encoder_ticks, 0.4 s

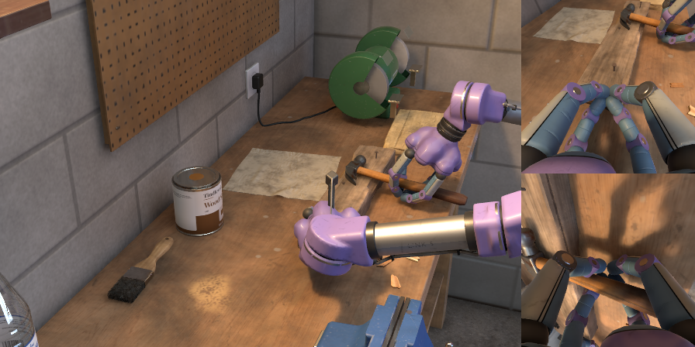R joints -7 40 124 59 -106 -55, 521 -409 24, 45 -14 -88, -26 92 -28, 10, tips 0 -17 175, 12 -1 173, 0 12 173, -14 0 174. L joints 65 -16 9 84 -87 61, 714 -192 57, -9 -88 -46, -74 -25 62, 7, tips 0 16 179, 13 3 178, 5 -11 173, -5 2 171. Camera 847 1001 802, 0 -89 -45, -100 1 -2
1971,2507,3463,2716,845,1418,10,0,-17,175,12,-1,173,0,12,173,-14,0,174,2788,1864,2149,3001,1053,2746,7,0,16,179,13,3,178,5,-11,173,-5,2,171

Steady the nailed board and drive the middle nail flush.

1971,2506,3463,2713,846,1417,28,0,-24,179,24,0,178,0,24,178,-24,0,179,2777,1863,2158,2994,1049,2752,7,0,12,176,10,2,176,-1,-15,177,-14,-1,177
